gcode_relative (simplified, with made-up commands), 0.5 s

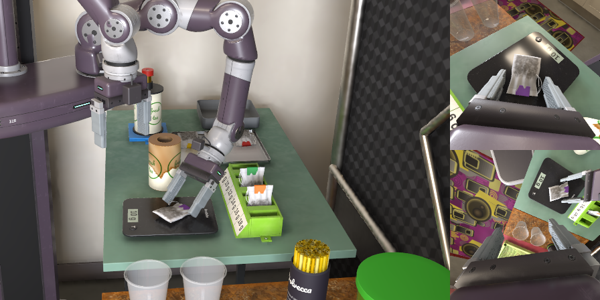R 344 48 281, 0 0 -100, 0 100 0, 94. L 317 232 38, 7 -72 -69, -100 -8 -1, 77. Base. Camera 1303 -617 793, -64 64 -42, 69 72 5

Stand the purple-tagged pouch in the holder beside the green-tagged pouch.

T2 G91 G1 X0.0 Y-0.5 Z-1.0 A0.0 B0.0 C-0.3 S53.1
